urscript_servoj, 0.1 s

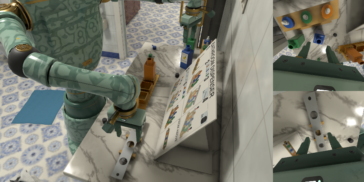R joints 94 22 -101 54 -113 94 -108, 623 -207 77, 1 -1 -100, -93 -36 0, 60. L joints 78 53 -58 88 127 -135 75, 522 364 172, 0 1 -100, -9 -100 -1, 53. Torso joints 331. Base. Camera 925 -487 638, -50 55 -66, 76 64 -4
servoj([1.6479, 0.3768, -1.7655, 0.9340, -1.9799, 1.6394, -1.8765]) # right
rq_move(115) # right
servoj([1.3609, 0.9284, -1.0041, 1.5380, 2.2225, -2.3511, 1.3085]) # left
rq_move(131) # left
set_torso([0.331])
set_base([0.000, 0.000, 0.0000])

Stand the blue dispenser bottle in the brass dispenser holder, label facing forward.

servoj([1.6478, 0.3756, -1.7658, 0.9320, -1.9798, 1.6399, -1.8774]) # right
servoj([1.3479, 0.9258, -1.0006, 1.5409, 2.2000, -2.3382, 1.3031]) # left
set_base([0.000, 0.000, 0.0001])
